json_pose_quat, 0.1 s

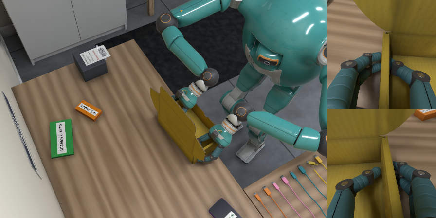R 601 -89 23, 79 -16 -60, -16 -99 5, 9, tips 0 -9 142, 12 17 146, -12 17 146. L 626 131 29, 77 -5 -63, -7 -100 -1, 4, tips 0 15 144, 12 -6 146, -12 -6 146. Base. Camera 1104 431 1199, -37 -40 -84, -75 66 2
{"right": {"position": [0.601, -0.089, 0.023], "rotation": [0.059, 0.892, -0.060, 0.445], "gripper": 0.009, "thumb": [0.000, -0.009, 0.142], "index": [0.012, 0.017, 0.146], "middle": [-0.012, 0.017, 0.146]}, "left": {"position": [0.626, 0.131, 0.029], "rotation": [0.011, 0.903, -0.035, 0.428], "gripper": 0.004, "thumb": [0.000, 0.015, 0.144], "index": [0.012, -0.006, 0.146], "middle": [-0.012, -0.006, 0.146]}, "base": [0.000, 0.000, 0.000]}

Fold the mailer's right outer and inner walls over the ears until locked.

{"right": {"position": [0.609, -0.089, 0.024], "rotation": [0.052, 0.891, -0.054, 0.449], "gripper": 0.000, "thumb": [0.000, -0.010, 0.143], "index": [0.012, 0.011, 0.144], "middle": [-0.012, 0.010, 0.144]}, "left": {"position": [0.637, 0.128, 0.030], "rotation": [0.012, 0.902, -0.036, 0.430], "gripper": 0.000, "thumb": [0.000, 0.004, 0.139], "index": [0.012, 0.004, 0.141], "middle": [-0.012, 0.005, 0.141]}}
